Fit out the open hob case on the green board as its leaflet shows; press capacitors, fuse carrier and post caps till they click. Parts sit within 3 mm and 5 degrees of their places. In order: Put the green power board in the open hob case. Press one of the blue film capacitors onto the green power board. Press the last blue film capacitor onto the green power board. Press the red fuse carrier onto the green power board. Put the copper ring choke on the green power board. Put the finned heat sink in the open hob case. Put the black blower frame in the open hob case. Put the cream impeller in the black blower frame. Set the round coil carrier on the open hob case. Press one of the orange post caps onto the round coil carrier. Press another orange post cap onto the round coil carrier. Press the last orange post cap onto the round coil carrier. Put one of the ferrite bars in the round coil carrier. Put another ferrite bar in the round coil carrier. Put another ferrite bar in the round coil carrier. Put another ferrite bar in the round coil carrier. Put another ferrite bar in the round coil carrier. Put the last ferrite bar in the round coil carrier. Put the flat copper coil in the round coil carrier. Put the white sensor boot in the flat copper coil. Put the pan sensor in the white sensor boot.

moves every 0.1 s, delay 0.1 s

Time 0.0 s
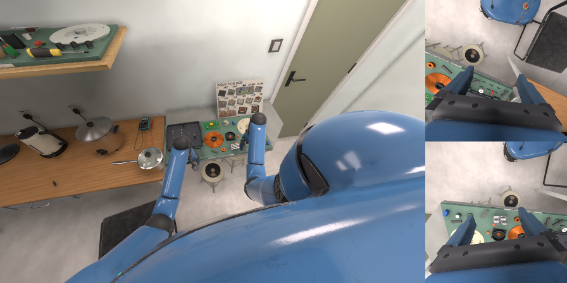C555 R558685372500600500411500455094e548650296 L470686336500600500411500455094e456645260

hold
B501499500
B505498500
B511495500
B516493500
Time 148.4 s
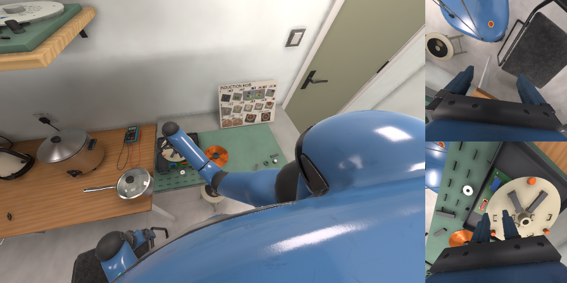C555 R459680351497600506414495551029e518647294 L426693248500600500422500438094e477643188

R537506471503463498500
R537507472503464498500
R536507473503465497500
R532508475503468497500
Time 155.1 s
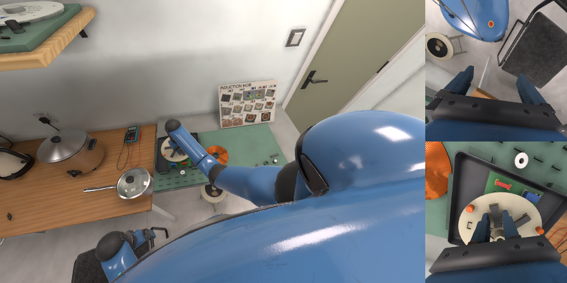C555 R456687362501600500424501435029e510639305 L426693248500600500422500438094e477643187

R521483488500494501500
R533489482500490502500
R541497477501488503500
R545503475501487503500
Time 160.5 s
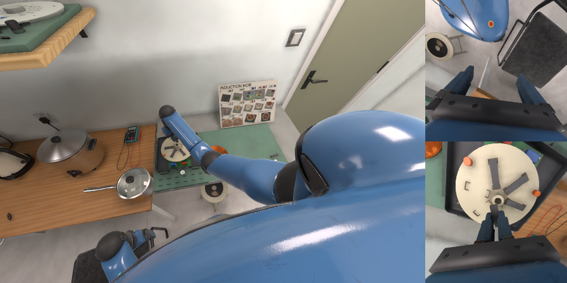C555 R443676380492599508426500433014e503630315 L426693248500600500422500438094e477643187

R489519508
R497514502
R500508500
hold
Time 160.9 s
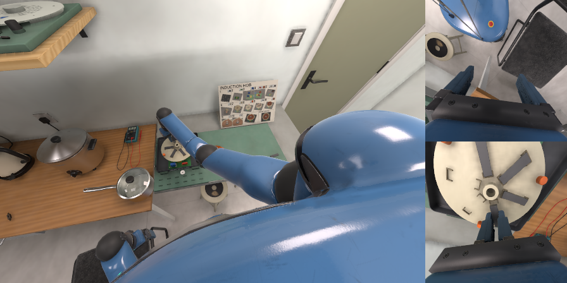C555 R439683383492599509424500435014e498623319 L426693248500600500422500438094e477643187

hold
R500503500
R500506500
R500507499
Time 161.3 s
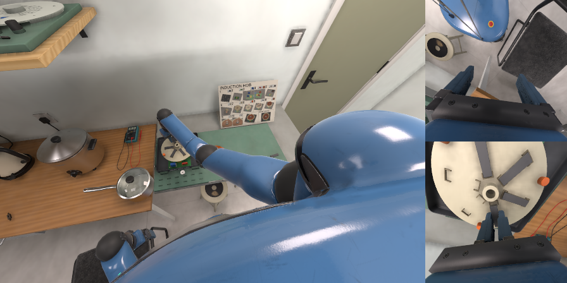C555 R439685383492599509424500435014e498623319 L426693248500600500422500438094e477643187

R500506499
R500505500
R500503500
R501504500
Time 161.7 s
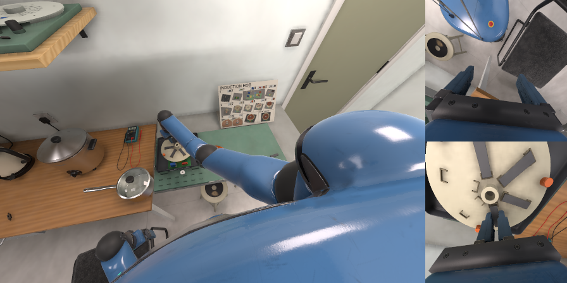C555 R438687383491599509424500435014e498623319 L426693248500600500422500438094e477643188

hold
hold
R501502499
R502502499
hold
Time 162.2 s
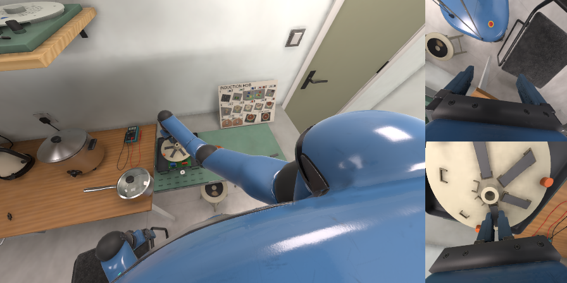C555 R438687383491599510424499435014e498624319 L426693248500600500422500438094e477643188

R503501499
hold
hold
hold
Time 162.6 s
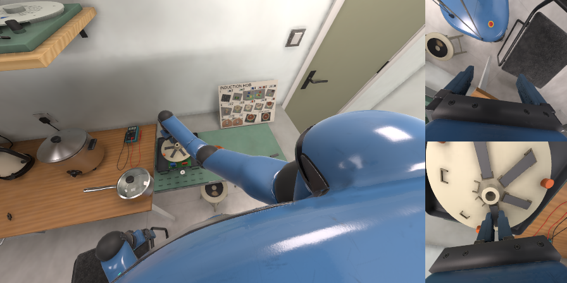C555 R439687382491599509424499435014e499624319 L426693248500600500422500438094e477643188

R501500499
R501501500
R500502500
hold
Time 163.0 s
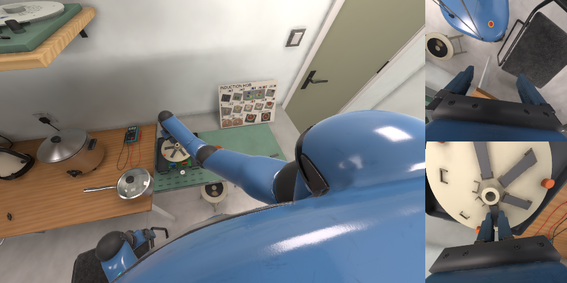C555 R439688382492599509424499435014e499624319 L426693248500600500422500438094e477643188

hold
R499500500
R499500501500500500515
hold
R500500500
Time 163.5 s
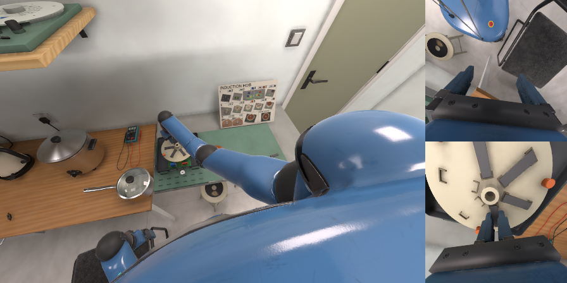C555 R439688383492599509424500435014e498623319 L426693248500600500422500438094e477643188

hold
hold
hold
R500494500
R502487500
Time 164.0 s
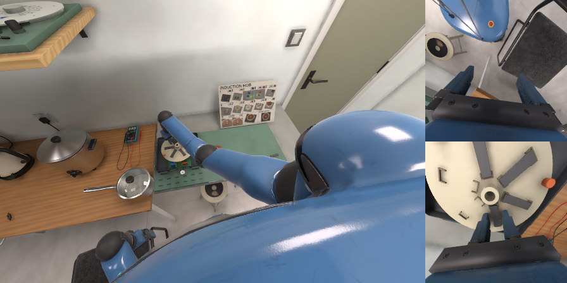C555 R439688383492599509424500435029e498623319 L426693248500600500422500438094e477643188

R511478499500498499500
R522474497500496499500
R537481495500492499500
R550492494500490498500
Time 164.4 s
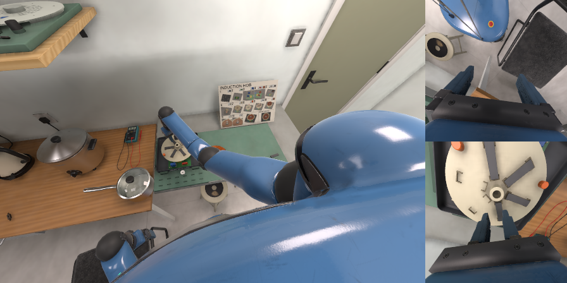C555 R445678382492599509427500431029e505630316 L426693248500600500422500438094e477643188

R556500493499489498500
R556504493499488498500
R556505494500488498500
R555505494500488498500
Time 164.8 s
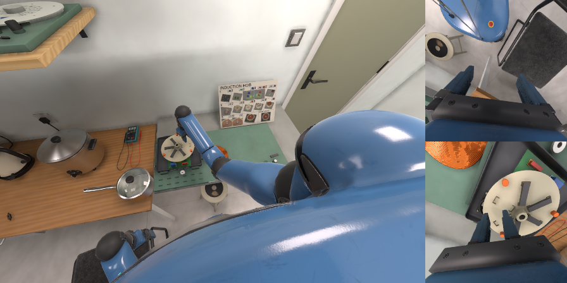C555 R466678379493599508438501421029e515638311 L426693248500600500422500438094e477643188

R556505493499488498500
R556504493499489498500
R556504493500489498500
R555505493500488497500
